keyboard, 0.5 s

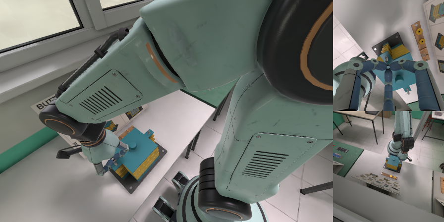R -180 451 169, 0 100 1, 15 -1 99, 9, tips 0 -13 133, 11 6 132, -10 6 133. Base. Camera 631, 0 77 64, 100 0 0

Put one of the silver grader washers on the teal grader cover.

> d1 f10 s4 x9
